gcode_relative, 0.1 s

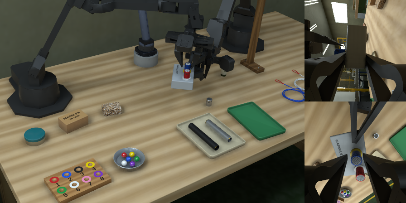R 332 -55 940, -1 0 -100, 74 67 -1, 31. L 311 -23 898, 45 -89 -3, -2 2 -100, 32. Camera 1269 -829 1597, -69 47 -55, 54 84 4

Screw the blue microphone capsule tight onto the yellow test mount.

T1 G91 G1 X0.3 Y1.1 Z2.1 A0.4 B-0.2 C12.2 S30.7
T2 G91 G1 X0.0 Y0.0 Z0.0 A0.0 B0.0 C0.0 S27.2
